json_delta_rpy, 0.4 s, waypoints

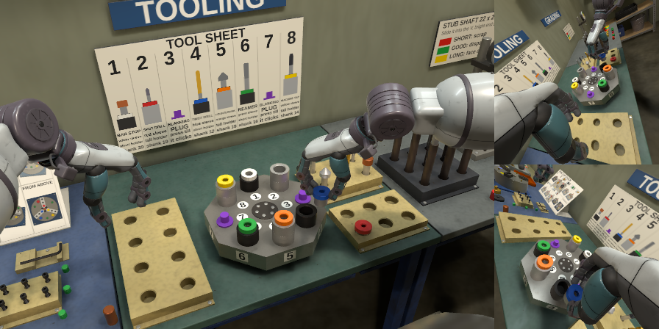R 709 -106 161, 0 -1 -100, 82 57 -1, 32, tips 22 31 153, 34 84 154, 9 84 154. L 728 332 248, 0 1 -100, -53 85 0, 56, tips 21 -20 153, 34 -96 155, 9 -96 155. Base. Camera 64 318 766, 77 -29 -57, -37 -93 -4

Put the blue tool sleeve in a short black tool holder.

{"right": {"position": {"x": 7.6, "y": 33.3, "z": -6.9}, "rotation": {"roll": 0.1, "pitch": -0.3, "yaw": 0.0}, "grip": 0.14, "thumb": {"thumb_x": 1.0, "thumb_y": 22.1, "thumb_z": -6.1}, "index": {"index_x": -1.7, "index_y": -10.6, "index_z": -2.7}, "middle": {"middle_x": -0.3, "middle_y": -11.5, "middle_z": -3.9}}, "left": {"position": {"x": -0.2, "y": -0.1, "z": -0.1}, "rotation": {"roll": -0.1, "pitch": 0.0, "yaw": 0.0}, "thumb": {"thumb_x": -0.1, "thumb_y": -0.3, "thumb_z": 0.0}, "index": {"index_x": 0.0, "index_y": 0.2, "index_z": 0.0}, "middle": {"middle_x": 0.0, "middle_y": -0.7, "middle_z": 0.0}}, "base": {"forward": 0.1, "left": 0.0, "turn_left": 0.0}}
